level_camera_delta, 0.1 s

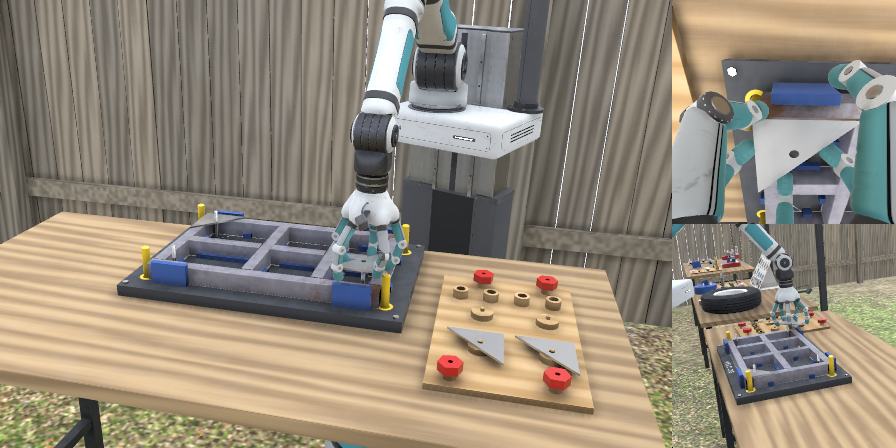R 70 517 1155, -1 100 -1, -41 0 91, 74, tips 0 -37 147, 70 -23 147, 27 36 147, -30 44 146, -35 -12 147. Base. Camera 597, 1 35 94, 100 -2 0

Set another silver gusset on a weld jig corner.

R501503502500500500486t500507498i500500500m497494499r501493499l507502498 B500500500
